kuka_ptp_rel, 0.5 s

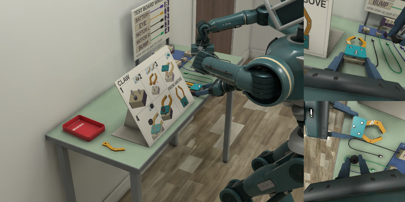R joints 99 23 -105 75 -79 81 -80, 545 -115 101, 0 1 -100, 77 64 0, 24. L joints 86 -10 -127 92 30 -97 -47, 493 -37 23, 89 21 -40, 22 -97 -1, 63. Torso joints 300. Base. Camera -498 1438 999, 57 -64 -50, -76 -65 -3

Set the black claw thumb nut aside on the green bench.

R: PTP_REL {A1 -5.41, A2 2.01, A3 -2.02, A4 -7.43, A5 -1.89, A6 -4.36, A7 9.03}
R: GRIP(0.0)
L: GRIP(53.3)
